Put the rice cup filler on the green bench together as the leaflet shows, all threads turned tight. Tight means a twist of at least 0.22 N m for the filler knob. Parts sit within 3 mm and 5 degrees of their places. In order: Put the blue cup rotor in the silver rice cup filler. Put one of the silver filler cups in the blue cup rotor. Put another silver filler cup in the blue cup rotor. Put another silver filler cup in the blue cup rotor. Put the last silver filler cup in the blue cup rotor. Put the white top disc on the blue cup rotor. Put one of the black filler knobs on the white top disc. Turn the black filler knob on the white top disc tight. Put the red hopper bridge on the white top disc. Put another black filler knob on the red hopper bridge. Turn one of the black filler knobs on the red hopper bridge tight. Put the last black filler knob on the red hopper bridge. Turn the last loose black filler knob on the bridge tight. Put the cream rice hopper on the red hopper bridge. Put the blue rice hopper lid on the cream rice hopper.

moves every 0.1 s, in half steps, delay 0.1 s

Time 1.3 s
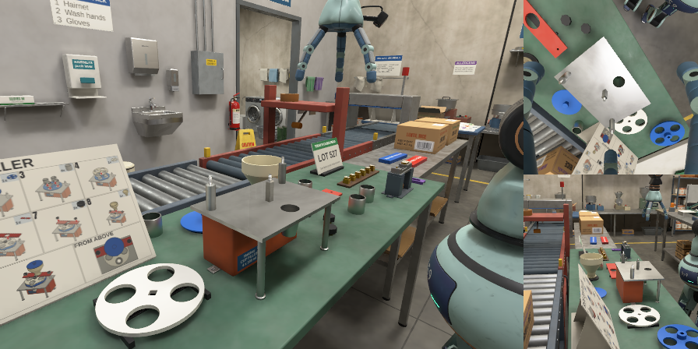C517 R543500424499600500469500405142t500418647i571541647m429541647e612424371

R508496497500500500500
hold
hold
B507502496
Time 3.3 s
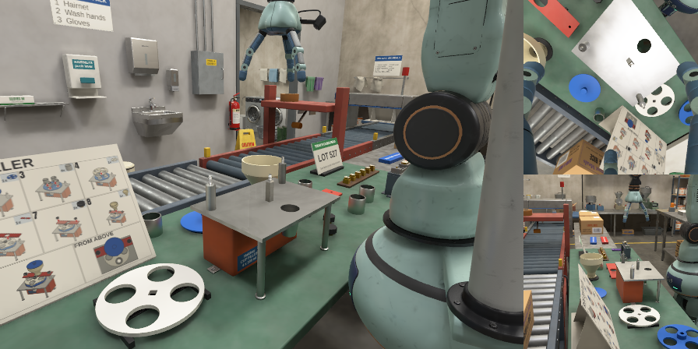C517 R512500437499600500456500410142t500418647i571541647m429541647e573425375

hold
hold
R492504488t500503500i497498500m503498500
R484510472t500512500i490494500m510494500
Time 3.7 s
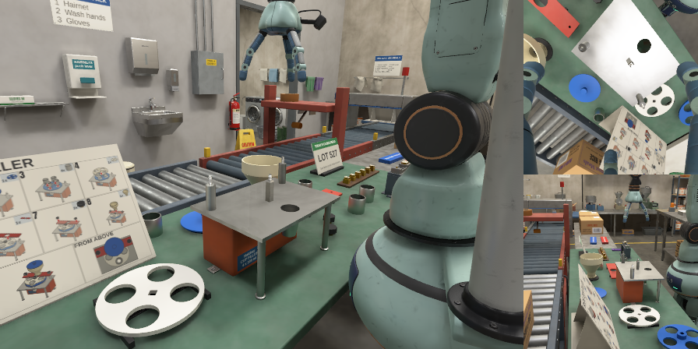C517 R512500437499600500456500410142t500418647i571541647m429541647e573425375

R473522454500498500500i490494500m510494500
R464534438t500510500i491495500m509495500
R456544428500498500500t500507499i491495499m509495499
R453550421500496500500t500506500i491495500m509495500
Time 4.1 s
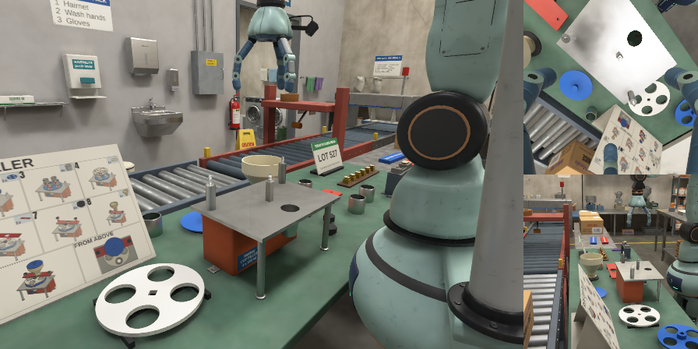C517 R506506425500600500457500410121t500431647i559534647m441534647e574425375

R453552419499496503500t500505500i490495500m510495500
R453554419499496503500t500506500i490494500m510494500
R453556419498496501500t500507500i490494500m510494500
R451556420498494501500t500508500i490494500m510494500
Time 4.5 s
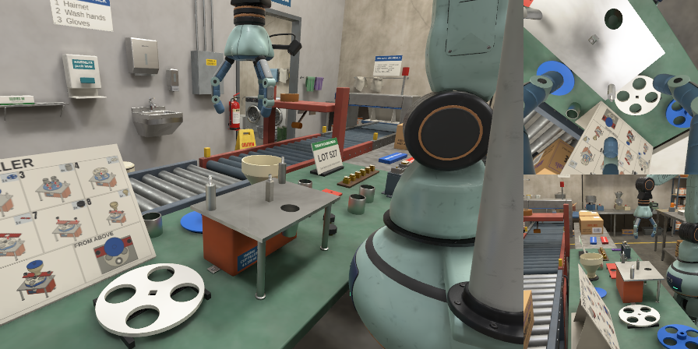C517 R495517408500600501459501409099t500439647i548528647m452528647e572425377

R451556420t500508500i491495500m509495500
R451556420499496503500t500508500i496498500m504498500
R450558418499494503500t500509500i496498500m504498500
R450558418498494501500t500508500i498499500m502499500
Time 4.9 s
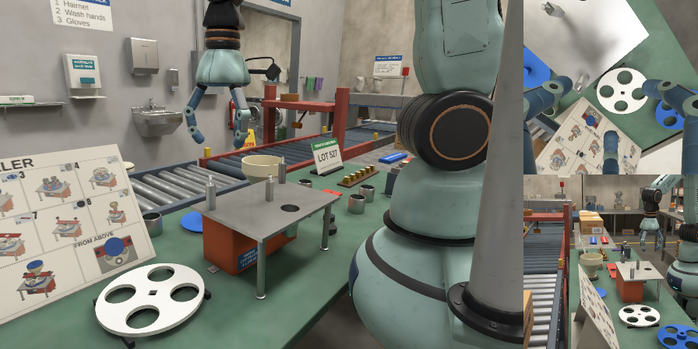C517 R485529391500600501463501407079t500448647i539523647m461523647e563426380

R453556419498496501500t500503500i494496499m506496499
R453558421498496501500t500512498i482489495m518489495
R451558420497494503500t500504499i496497499m504497499
R451558420497494503500t500502500i505503501m495503501
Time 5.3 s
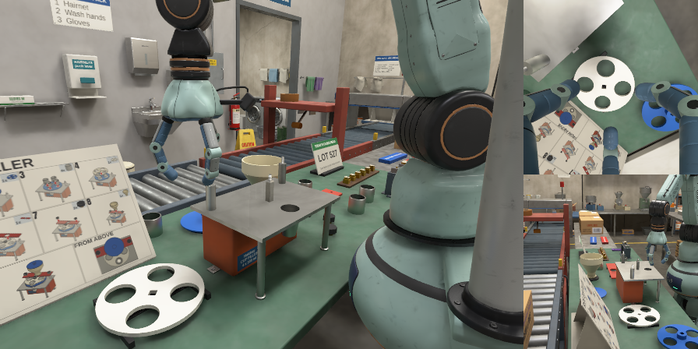C517 R475542373501600501466501406056t500458646i529516645m471516645e548429378

R453558421498496501500
R453560421498496501500i507504501m493504501
R452560422499494503500
R451560420498494501500
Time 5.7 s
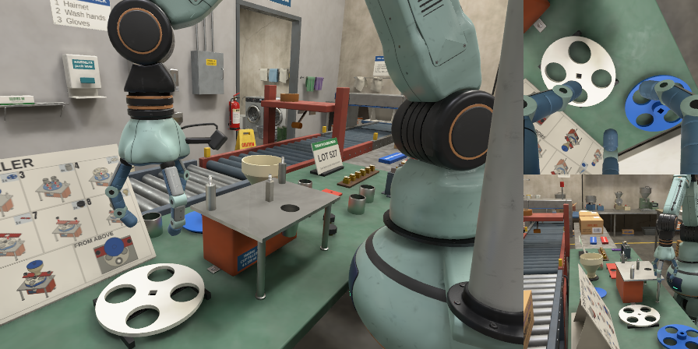C517 R465554356500600500470500405069t500457646i537521647m463521647e532436372

R452560422498496501500
R453560421498496501500
R453562421499496503500
R454562423499496503500
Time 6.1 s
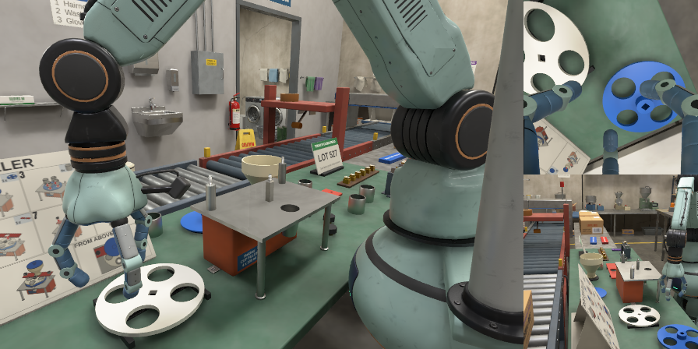C517 R454567339501600500473500404070t500457646i537521646m463521646e518446362

R454562423498496501500
R455560427498496501500
R461556435501496502500
R468548450
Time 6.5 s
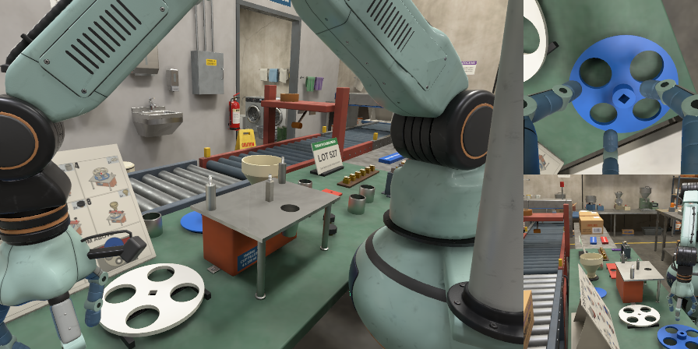C517 R445580323501600500476500403070t500457646i537521646m463521646e507460351

R477538464
R486526479
R495514491498498501500
hold
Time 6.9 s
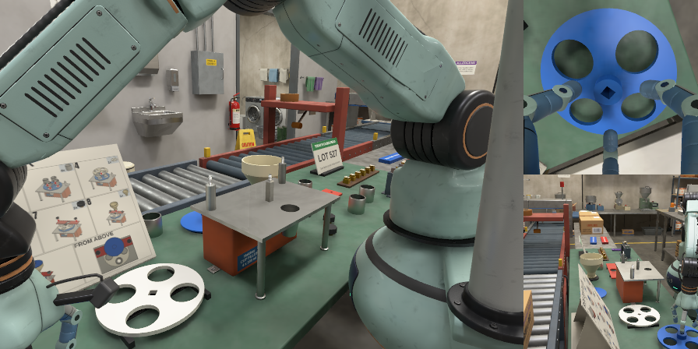C517 R440588316500600501477501403070t500457646i537521646m463521646e502470345

R498500501
hold
Rt500505500i496498500m504498500
R499508503
R498516505t500505500i496498500m504498500
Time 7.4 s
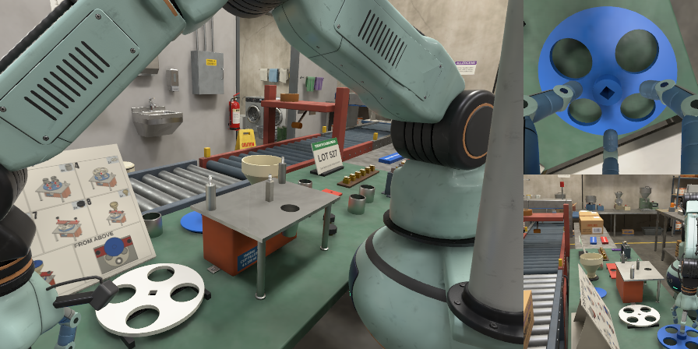C517 R440588316500600500477500403067t500459647i536521646m464521646e501471345

R496524506t500505500i496498500m504498500
R498528505t500505500i496498500m504498500
R499530504t500505500i496498500m504498500
R499528503t500505500i496498500m504498500
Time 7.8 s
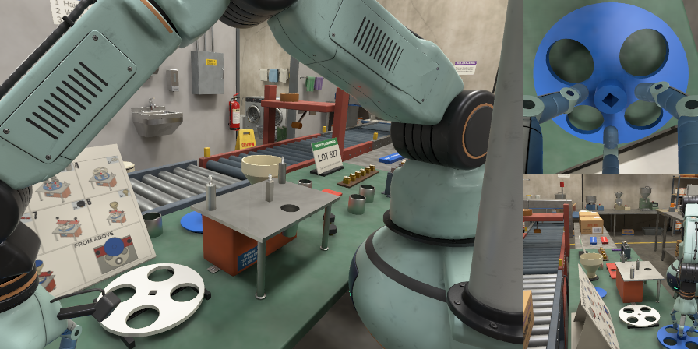C517 R440593317500600500477500403056t500466647i532518646m468518646e499474345

R498522501t500505500i496498500m504498500
R500514500t500505500i496498500m504498500
R500506500t500505500i496498500m504498500
Rt500505500i496498500m504498500
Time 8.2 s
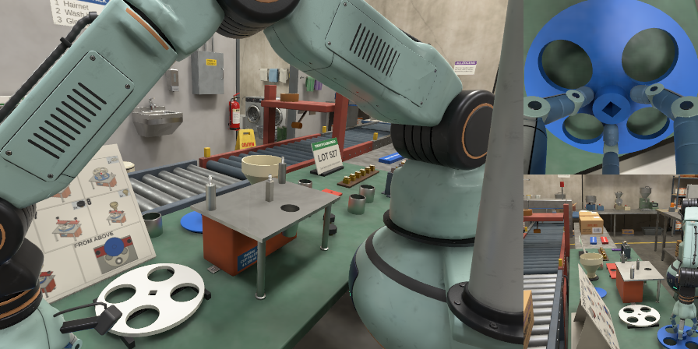C517 R440598317500600500477500403045t500472646i527516646m473516646e498476345

Rt500505500i496498500m504498500
Rt500499500i496498500m504498500
Rt500499500i496497500m504497500
Ri501500500m504497500
Rt500504498i496497498m504498498
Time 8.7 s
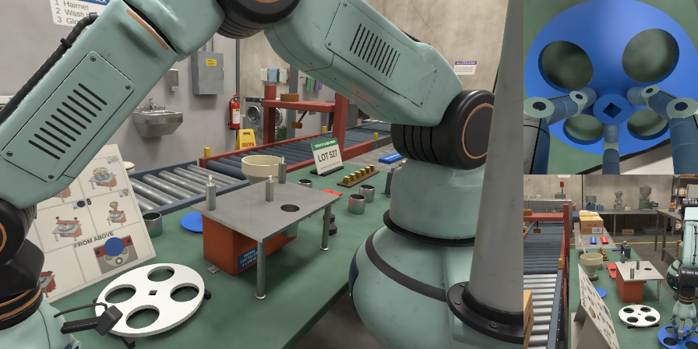C517 R440598317500600500477500403037t500473647i524514647m477513647e498477345

Rt500513496i486492494m513493494
Rt500518493i478487489m521488489
hold
hold
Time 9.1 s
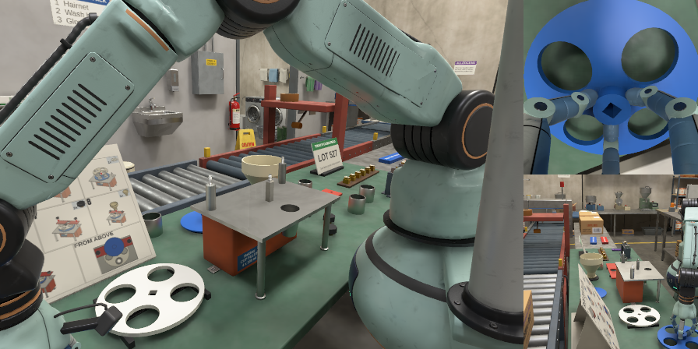C517 R440598317500600500477500403033t500476646i522513646m479512646e498477345

R500500500
hold
Ri479489490
hold
R500498500
R500486500
R503470501
R517450511498502501500t500518492i477487488m522487488
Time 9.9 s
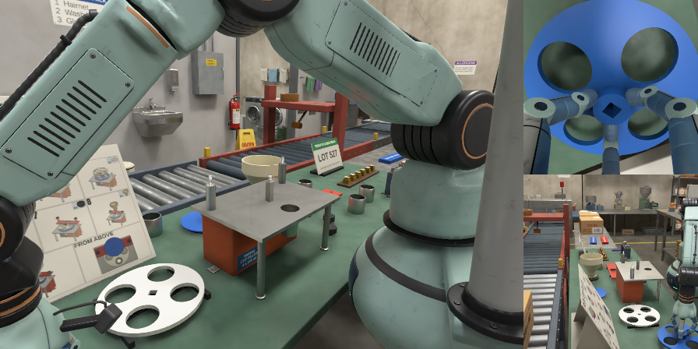C517 R440596317500600500477500403033t500476646i522513646m479512646e498476345

R533434520500504500500t500520490i474486485m524485485
R545424531500504500500t500522489i471484483m527484483
R554422540500506500500
R559424549500506500500i472484483
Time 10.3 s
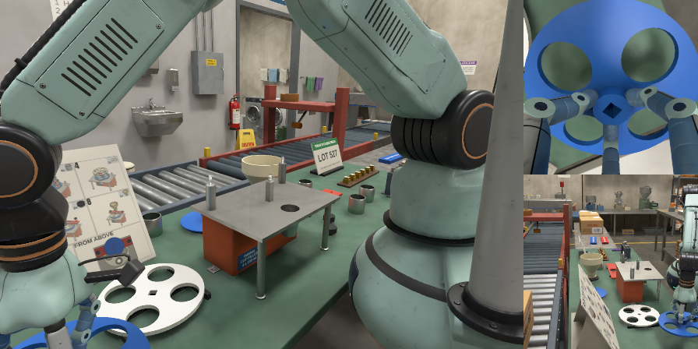C517 R447582322499600500475499403033t500477646i522513646m479512646e505463349

R561426553502506499500
R561430555501508497500
R563434559501508497500
R562438563499508498500
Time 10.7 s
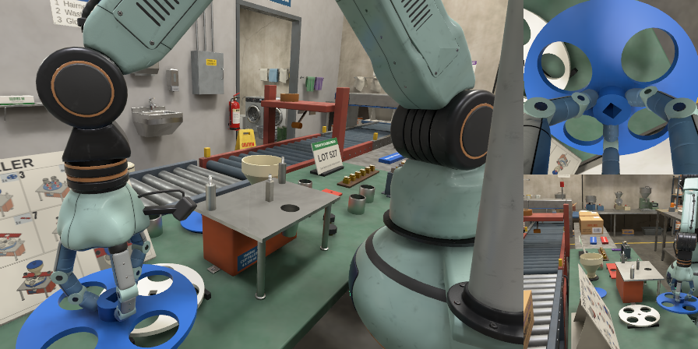C517 R461567334499600500469499405033t500477646i522513646m479512646e518447358

R562442568499508498500
R561446572501508497500
R560448575501508497500
R559452577502508499500
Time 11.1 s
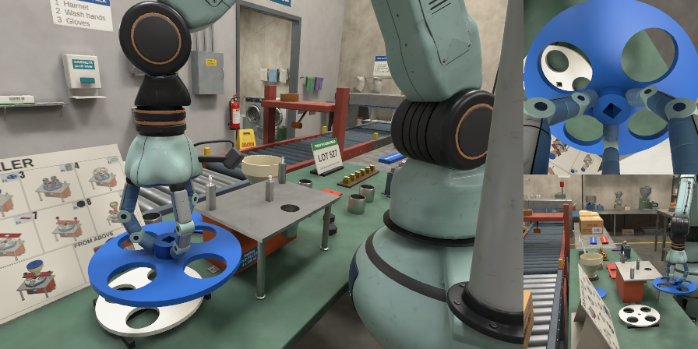C517 R474555349499600499464499407033t500477646i522513646m479512646e534435367

R557456580502508499500
R557462584501508497500
R555464587501508497500
R552470588502508499500
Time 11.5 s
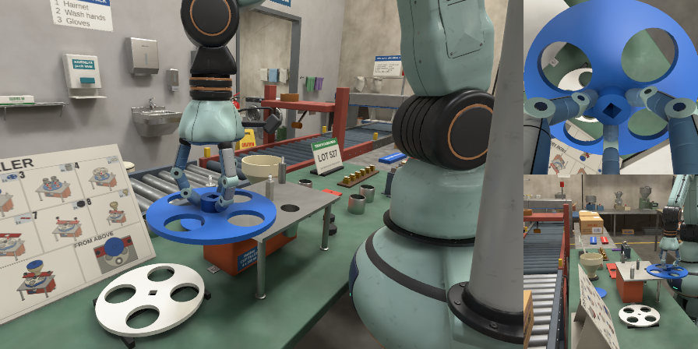C517 R487546366499600499458499409033t500477646i522513646m479512646e551428376

R549472593502508499500
R548476596501508497500
R544480597501508497500
R541486600501508497500
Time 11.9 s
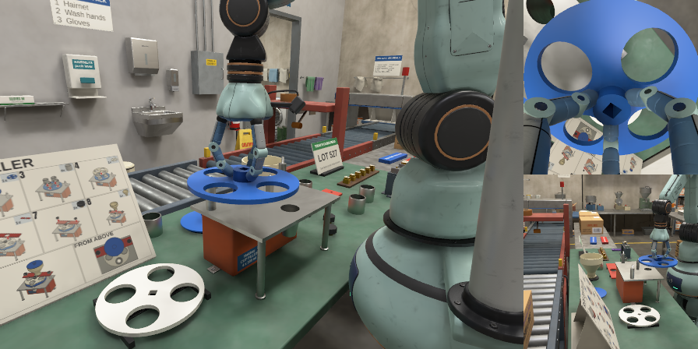C517 R497540386499600499453499412033t500477646i522513646m479512646e565425379

R537490601502508499500
R534494603502508499500
R530498600502506499500
R522504588502504499500
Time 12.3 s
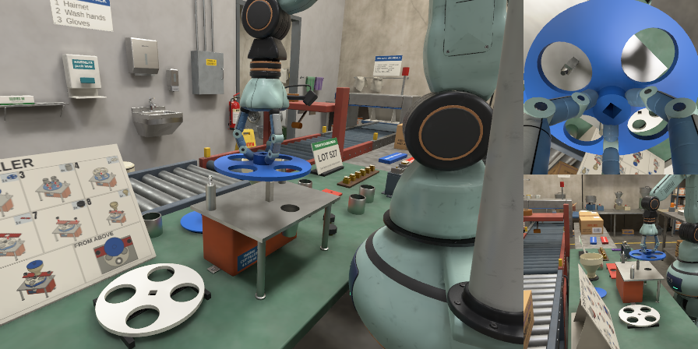C517 R506539407499600499448498415033t500477646i522513646m479512646e570425378

R515508573504504499500
R509512552
R505514532502502499500
R501508516
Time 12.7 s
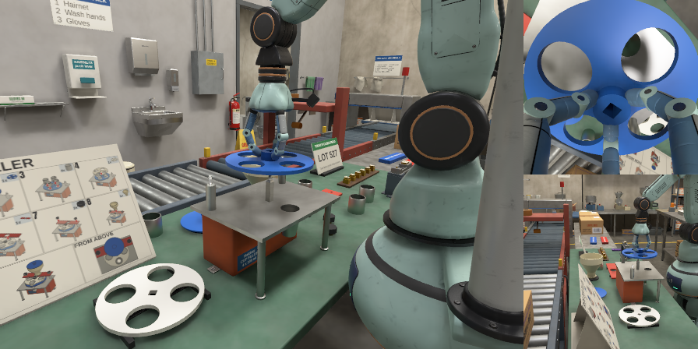C517 R509541421499600499446499416033t500477646i522513646m479512646e566425381

hold
hold
hold
R500506500501504497500
R501514502501506497500
